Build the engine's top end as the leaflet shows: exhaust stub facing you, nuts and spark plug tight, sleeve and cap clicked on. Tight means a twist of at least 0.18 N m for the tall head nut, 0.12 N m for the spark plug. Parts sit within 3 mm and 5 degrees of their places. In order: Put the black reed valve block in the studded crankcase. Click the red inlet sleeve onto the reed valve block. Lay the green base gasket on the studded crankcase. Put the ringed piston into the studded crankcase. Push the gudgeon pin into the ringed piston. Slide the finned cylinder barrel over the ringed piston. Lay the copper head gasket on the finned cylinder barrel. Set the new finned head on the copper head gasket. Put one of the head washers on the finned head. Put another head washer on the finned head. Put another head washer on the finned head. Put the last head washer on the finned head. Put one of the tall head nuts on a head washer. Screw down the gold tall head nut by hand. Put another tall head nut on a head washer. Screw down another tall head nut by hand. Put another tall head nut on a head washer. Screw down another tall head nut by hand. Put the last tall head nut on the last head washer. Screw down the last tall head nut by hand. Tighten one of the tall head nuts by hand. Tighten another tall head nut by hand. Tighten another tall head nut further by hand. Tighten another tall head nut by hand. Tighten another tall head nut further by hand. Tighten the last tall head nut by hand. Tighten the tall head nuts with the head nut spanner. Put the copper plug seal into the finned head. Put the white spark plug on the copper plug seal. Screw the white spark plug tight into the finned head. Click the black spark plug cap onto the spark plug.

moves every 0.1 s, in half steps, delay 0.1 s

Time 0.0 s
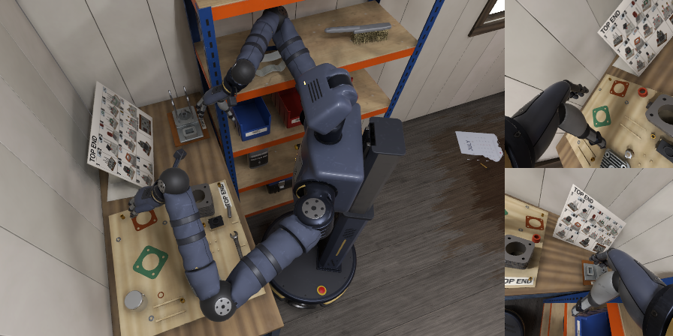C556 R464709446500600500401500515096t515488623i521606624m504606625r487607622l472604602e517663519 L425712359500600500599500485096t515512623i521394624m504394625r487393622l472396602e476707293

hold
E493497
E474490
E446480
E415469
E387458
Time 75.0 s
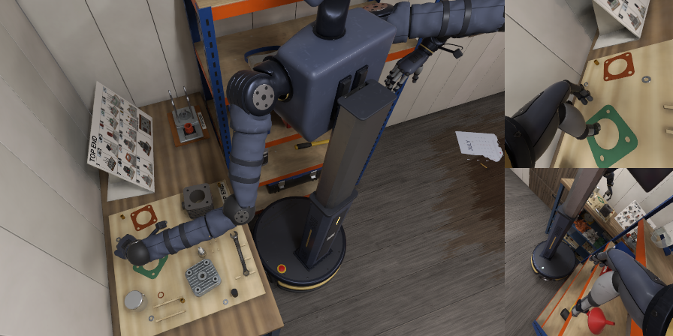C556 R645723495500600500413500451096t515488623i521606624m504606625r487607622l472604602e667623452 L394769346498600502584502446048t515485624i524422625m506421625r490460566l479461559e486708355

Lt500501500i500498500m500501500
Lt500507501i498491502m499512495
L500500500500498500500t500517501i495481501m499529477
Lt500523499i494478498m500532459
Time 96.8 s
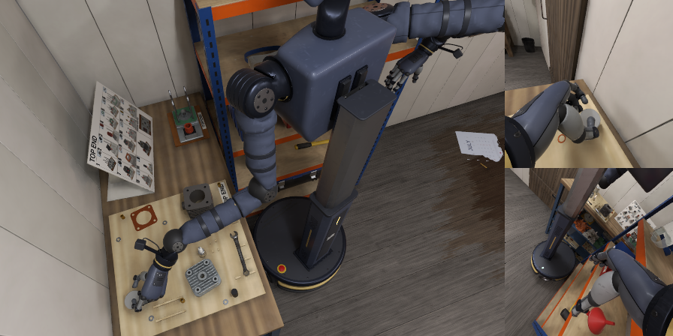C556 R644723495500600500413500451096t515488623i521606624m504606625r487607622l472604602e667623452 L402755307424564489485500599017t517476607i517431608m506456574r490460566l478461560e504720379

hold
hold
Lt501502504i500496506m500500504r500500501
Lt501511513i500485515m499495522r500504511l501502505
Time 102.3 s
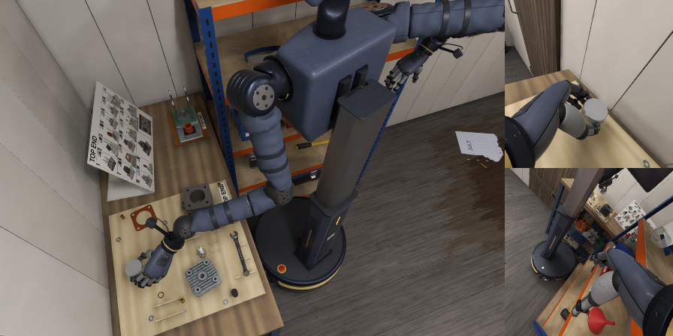C556 R645723495500600500413500451096t515488623i521606624m504606625r487607622l472604602e667623452 L402754329424565508511500599049t515484624i521419626m504421625r488426622l472424609e518716374

L507482601500530502500e534458438
L508480603500532500500e521456436
L508480603502532500500e514466452
L507478601502532500500e508478470
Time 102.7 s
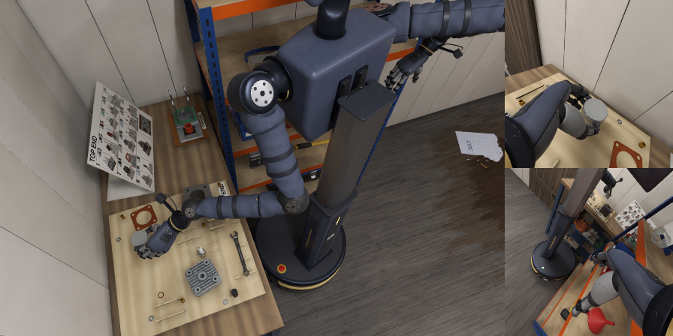C556 R645723495500600500413500451096t515488623i521606624m504606625r487607622l472604602e667623452 L404750352428565524532501595049t515484624i521419625m504421625r488426622l472424609e526707362

L507478601500534500500e503482477
L507476601500534502500e497484476
L507476601500534502500t503483497e490486473
L507476601500534500500
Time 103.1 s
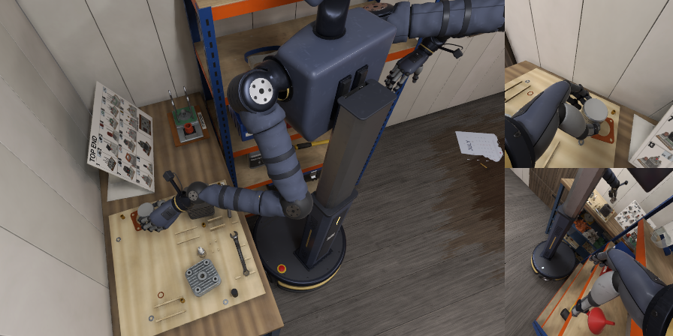C556 R645723495500600500413500451096t515488623i521606624m504606625r487607622l472604602e667623452 L406746375436564541554500584049t515484624i521419625m504421625r488426622l472424609e527703357

L507474601500536500500
L507474601502536500500
L507472599502536500500e452488467
L507472599500536500500e445490471
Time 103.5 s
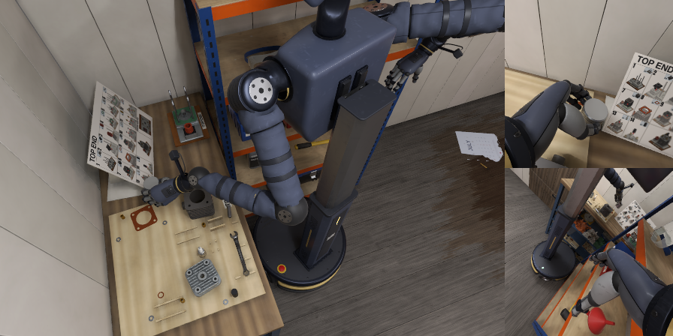C556 R645723495500600500413500451096t515488623i521606624m504606625r487607622l472604602e667623452 L408740398448564557574500567049t516484624i521419625m504421625r488426622l472424609e522701351

L507472601500536500500e441498480
L505472601500536500500e433500484
L507472601500536500500e421498484
L505472601502536500500e412496488
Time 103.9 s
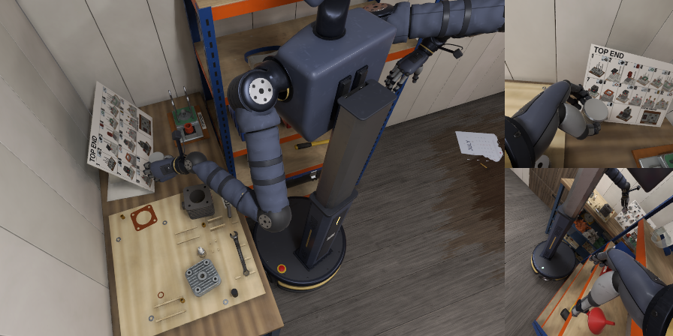C556 R645723495500600500413500451096t515488623i521606624m504606625r487607622l472604602e667623452 L409735420465565568589500545049t516484624i521419625m504421625r488426622l472424609e509701346

L505472601502534500500e405496496
L505472601500534500500i499512499m500503500
L505472601500534500500
L505472601500534500500
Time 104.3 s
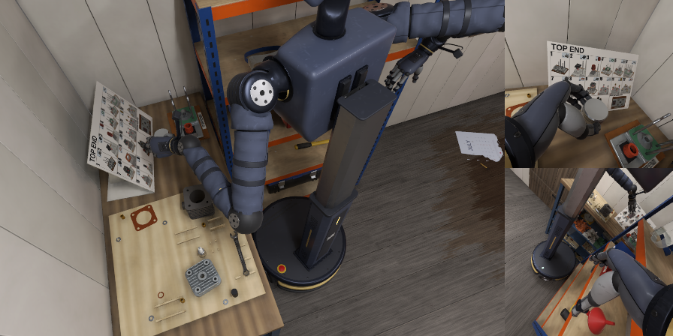C556 R645723495500600500413500451096t515488623i521606624m504606625r487607622l472604602e667623452 L411729443484564575598500521049t516484624i521419625m504421625r488426622l472424609e489701346

L506472603500534500500
L503474602500532500500e395488545
L501476602500530500500t502485497m500504499e401488554
L502478604502530500500e409490564
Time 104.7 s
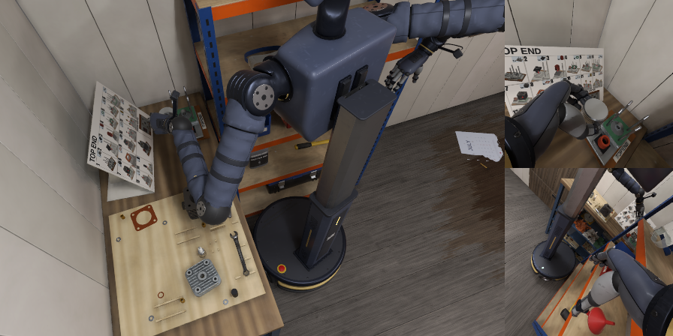C556 R645723495500600500413500451096t515488623i521606624m504606625r487607622l472604602e667623452 L413723466504565576600500495049t516484624i520419626m504421625r488426622l472424609e466699353

L504480605502528500500e422492574
L504484604500526500500t502483497i500514498
L502488596500522500500t502481497m500504499
L502494584502520500500
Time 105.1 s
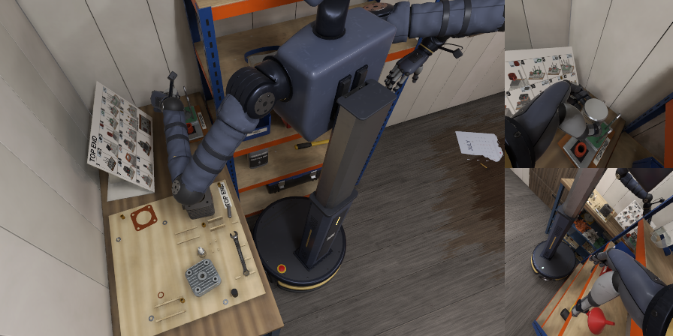C556 R644723495500600500413500451096t515488623i521606624m504606625r487607622l472604602e667623452 L414720488520565574597500474049t516484624i520419626m504421625r488426622l472424609e449698369

L500502567502518500500
L499508551500514502500
L500508527t501483497
L502502508502502500500
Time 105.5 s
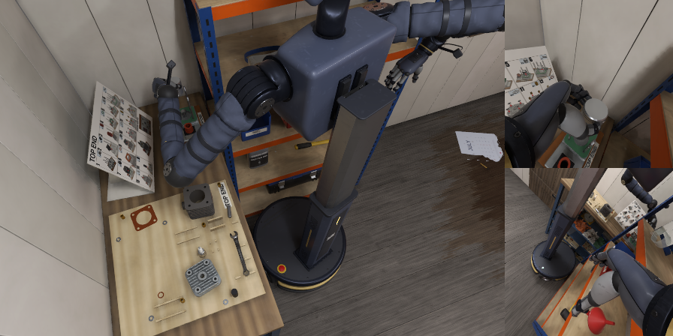C556 R645723495500600500413500451096t515488623i521606624m504606625r487607622l472604602e667623452 L414720503529565570592500462048t516484624i521419626m504422625r488426622l472424609e442697382

Lt501485498i500512499m500503500
hold
L500498500
hold
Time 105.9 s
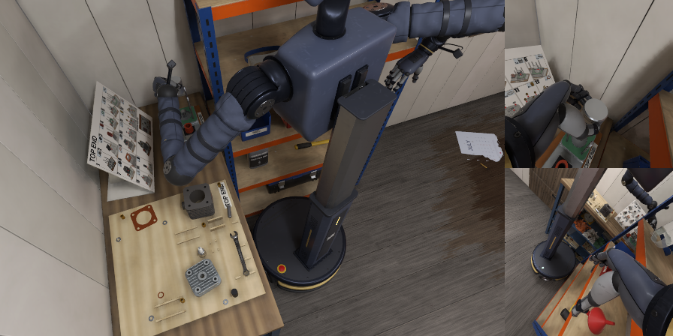C556 R645723495500600500413500451096t515488623i521606624m504606625r487607622l472604602e667623452 L414721504530564571592500461049t515484624i521419626m503421625r488426622l472424609e442698383

Lt502486498
hold
hold
L499512496500498500500
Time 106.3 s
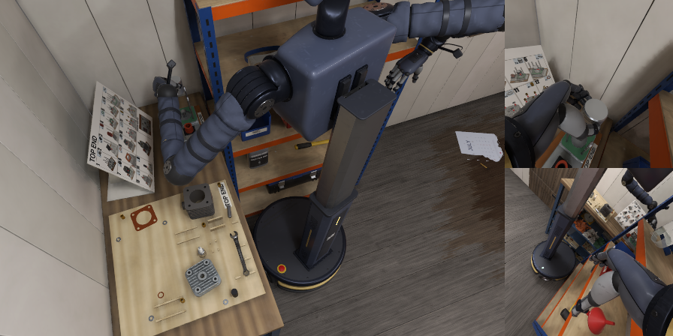C556 R644723495500600500413500451096t515488623i521606624m504606625r487607622l472604602e667623452 L414721505530564571592500461049t515484624i521419626m503422625r488426622l472424609e442698383

L499526494
L499534494
L500536498i499511498
L502538500
